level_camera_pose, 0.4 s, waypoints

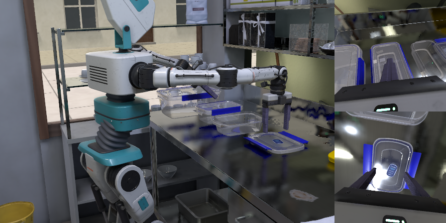R 483 519 1638, 0 100 0, 93 0 37, 103. L 256 452 2059, 71 70 11, 27 -13 -95, 0. Camera 592, -1 25 97, 100 3 0
R621630660500600500593500537103 L564613765571570511527487405000

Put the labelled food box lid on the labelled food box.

R621638659501600500593499537103
